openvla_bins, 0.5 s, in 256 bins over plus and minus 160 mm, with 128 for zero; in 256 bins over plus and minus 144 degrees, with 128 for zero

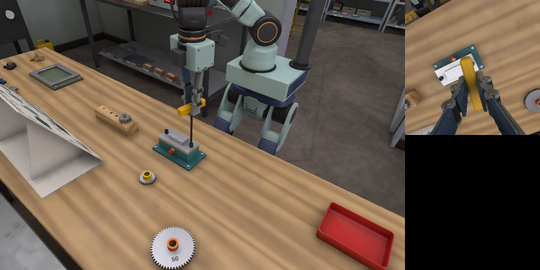R -29 -80 715, -3 77 63, 66 49 -57, 17. Base. Camera 596, 3 -78 -63

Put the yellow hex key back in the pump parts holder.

126 116 121 128 132 130 0 128 128 128
